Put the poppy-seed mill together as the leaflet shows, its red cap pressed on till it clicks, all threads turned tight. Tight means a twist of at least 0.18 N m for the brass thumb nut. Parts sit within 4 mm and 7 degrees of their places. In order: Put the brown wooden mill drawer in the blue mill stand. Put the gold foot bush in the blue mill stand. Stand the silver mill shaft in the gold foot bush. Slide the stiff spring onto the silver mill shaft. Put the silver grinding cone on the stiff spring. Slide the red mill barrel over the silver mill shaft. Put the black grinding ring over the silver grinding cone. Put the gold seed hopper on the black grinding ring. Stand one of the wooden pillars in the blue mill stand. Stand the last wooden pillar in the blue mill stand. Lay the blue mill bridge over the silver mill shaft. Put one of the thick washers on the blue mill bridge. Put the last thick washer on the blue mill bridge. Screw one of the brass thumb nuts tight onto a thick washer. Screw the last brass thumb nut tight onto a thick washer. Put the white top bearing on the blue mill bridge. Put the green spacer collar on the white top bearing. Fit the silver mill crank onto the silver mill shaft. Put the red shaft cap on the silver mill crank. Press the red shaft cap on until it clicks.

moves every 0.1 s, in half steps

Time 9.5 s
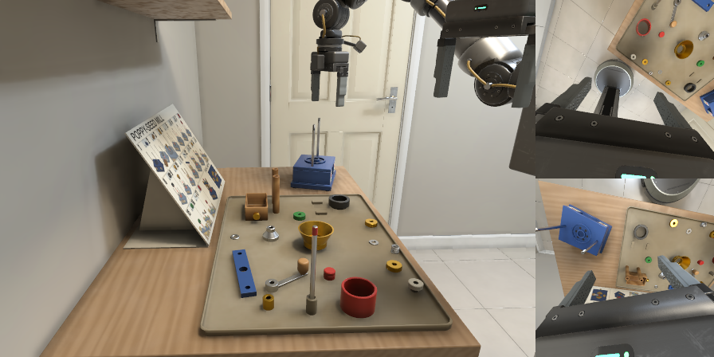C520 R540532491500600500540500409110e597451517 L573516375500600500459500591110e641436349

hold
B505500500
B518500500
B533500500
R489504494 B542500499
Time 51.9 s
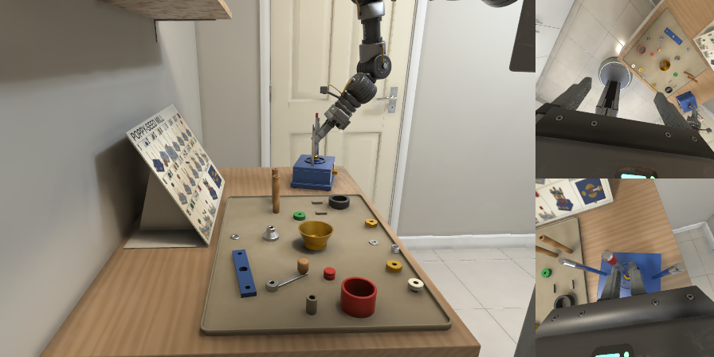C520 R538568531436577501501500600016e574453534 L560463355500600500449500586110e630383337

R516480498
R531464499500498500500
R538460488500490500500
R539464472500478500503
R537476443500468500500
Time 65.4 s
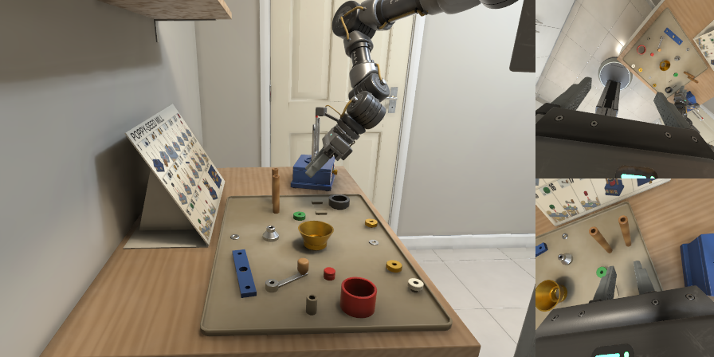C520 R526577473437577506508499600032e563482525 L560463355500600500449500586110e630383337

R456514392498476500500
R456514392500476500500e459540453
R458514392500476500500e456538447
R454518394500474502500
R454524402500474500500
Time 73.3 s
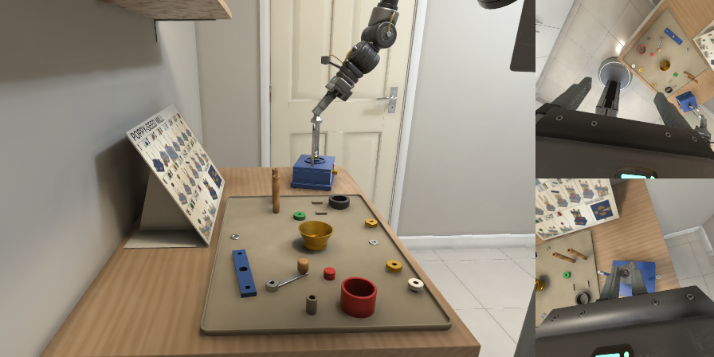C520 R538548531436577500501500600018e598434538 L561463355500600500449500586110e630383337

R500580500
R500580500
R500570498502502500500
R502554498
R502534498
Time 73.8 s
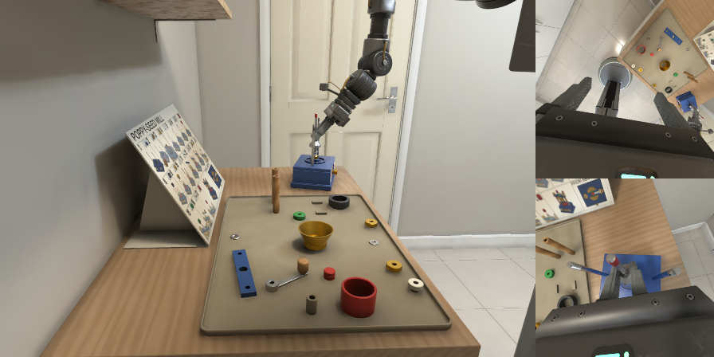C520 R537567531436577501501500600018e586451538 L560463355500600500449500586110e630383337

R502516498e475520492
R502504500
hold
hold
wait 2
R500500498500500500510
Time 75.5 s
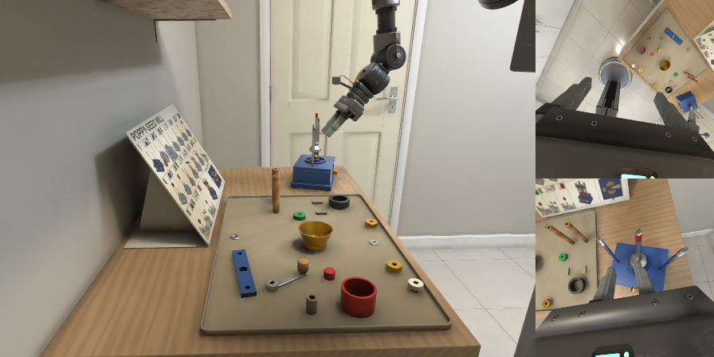C520 R546560522436576491486499599032e585447537 L561463355500600500449500586110e630383337

R503510385498466502500e471528493
R500518383500468502510e461542490
R498520380500472502500
R496520382498474502509
R498520382498476502500
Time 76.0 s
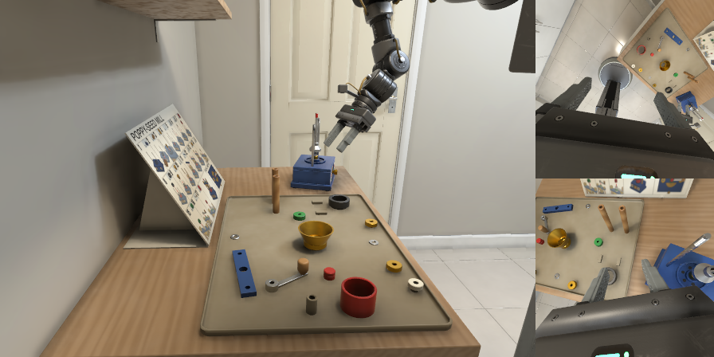C520 R546564491439575473459500591060e577457535 L560463355500600500449500586110e630384337

R499520385498478502509
R498520382498478502500
R496520382498480502500
R496518382500482502500
R497518384500482500500
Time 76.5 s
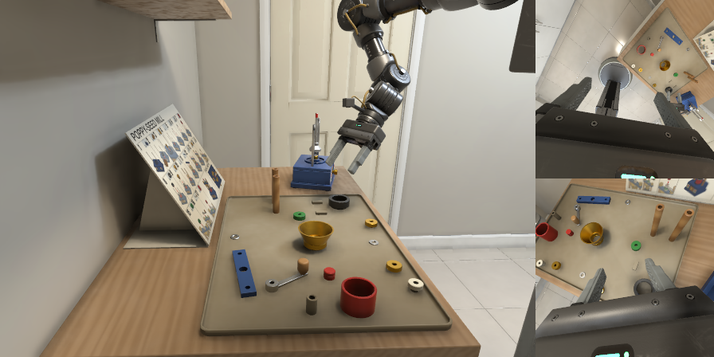C520 R546570461444573461443500582069e567475529 L560463355500600500449500586110e630384337

R497518384500482500500
R497518384498484502503e452572444
R499518385498486502500e447570435
R496518382498484502500
R497518384500484500500
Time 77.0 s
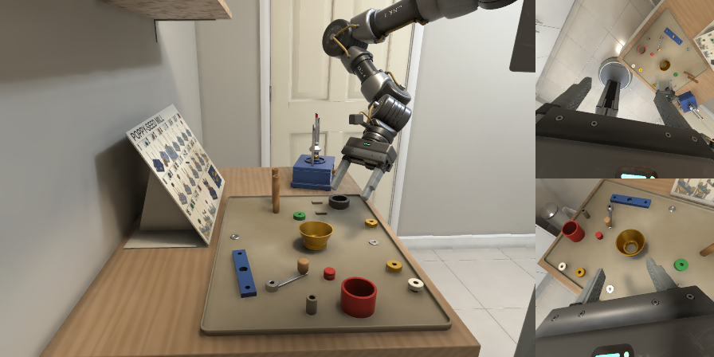C520 R545575430450572453431500573072e554494514 L560463355500600500449500586110e630383337

R497518384500486500500
R497520384500484500500
R495522386498484502500
R493524388498484502500e455526408
R495528388498482500500e454518402
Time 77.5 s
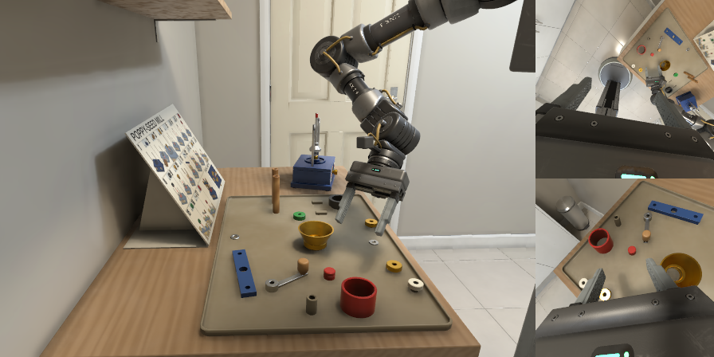C520 R543581400456571445422500562072e543505492 L560463355500600500449500586110e630383337

R493532390500480500500
R490532405500480500500
R491530430498482500500
R494522459498486500500
R498510486
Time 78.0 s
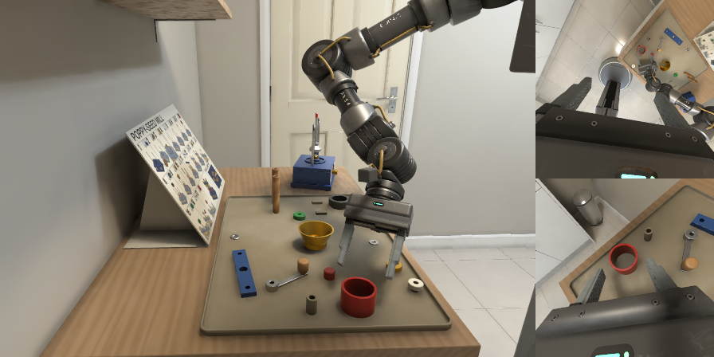C520 R541589378466571438413500549072e537508473 L560463355500600500449500586110e630384337

hold
R500500502
hold
R497508493
R491522482
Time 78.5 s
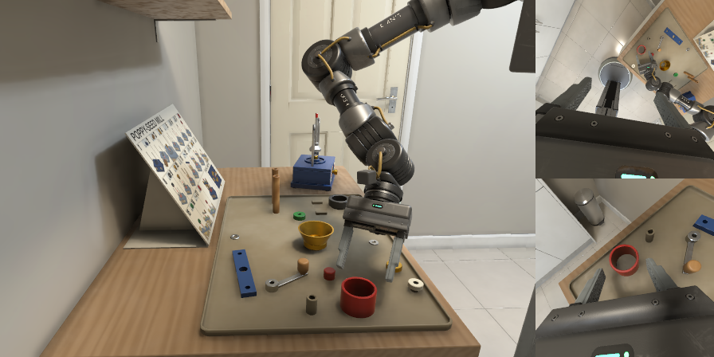C520 R541589377466571438412500548072e537508472 L560463355500600500449500586110e630384337

R486532474
R484534469
R486526476
R492516485
R497508493
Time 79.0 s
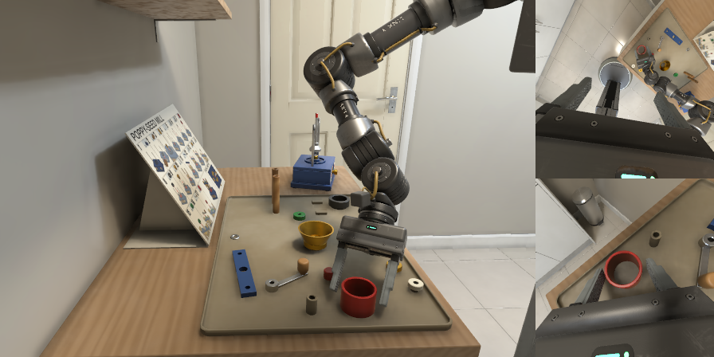C520 R537596371466571438412500548072e537512466 L560463355500600500449500586110e630384337

hold
hold
R500500500500500500473
hold
hold
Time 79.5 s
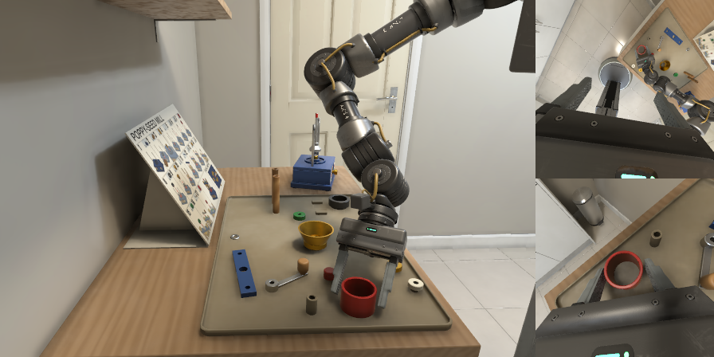C520 R537597371466571438412500548060e537513465 L560463355500600500449500586110e630384337

hold
R500498500
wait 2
R499476508500506500500
R497454520500514502500
R493440547497520504500e497474546
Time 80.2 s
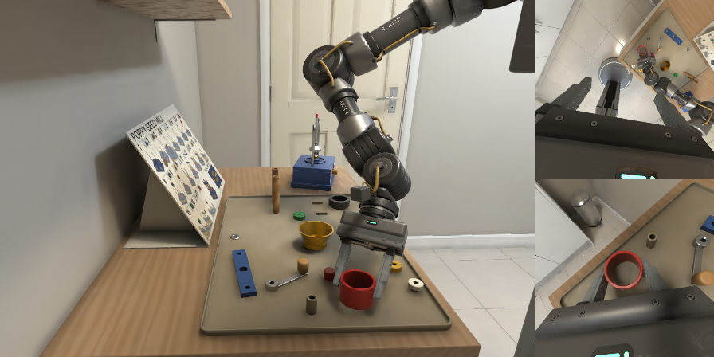C520 R537592373463571440415500552057e537511468 L560463355500600500449500586110e630384337

R492438576495522503500
R491442596493522503500
R492450602493522503500
R490454606495520505500
R490456606495518505500
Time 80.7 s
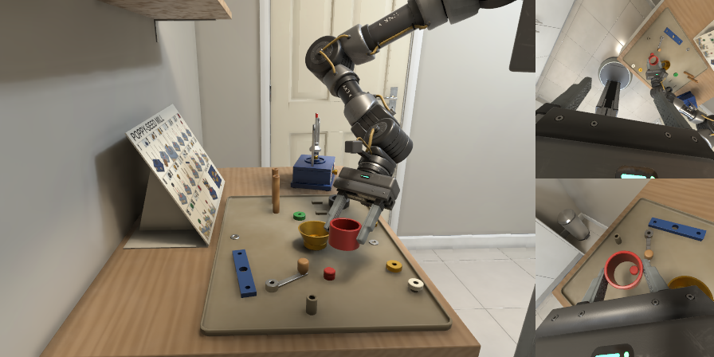C520 R534578397450567445426500568057e542505490 L560463355500600500449500586110e630383337

R490458606495516507500
R490458604495514507500e538464581
R492460606495514505500e537454576
R492462608495516505500
R494462608497516506500
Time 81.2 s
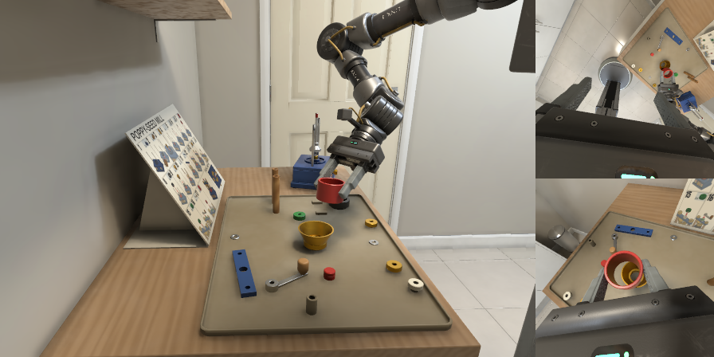C520 R532568425440562450436500577057e552494512 L560463355500600500449500586110e630384337

R496462609497516506500
R498462607497516504500
R498462607498518502500
R499460609498520502500
R503460610500522502500
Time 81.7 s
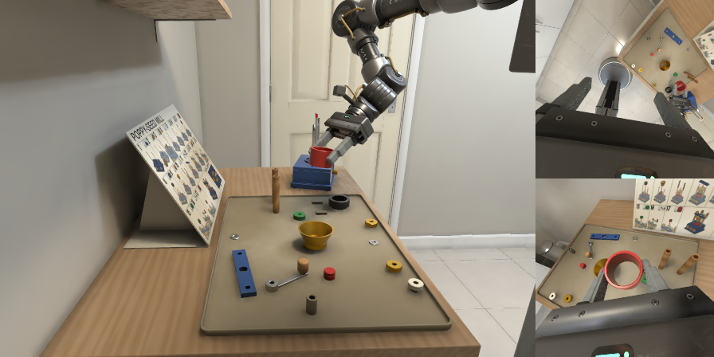C520 R531558454431559459449500586057e565476528 L560463355500600500449500586110e630384337

R506460608500522500500
R508458608502522500500
R509458611502524498500
R514460609503526496500e553418522
R516458610501528494500e558414517
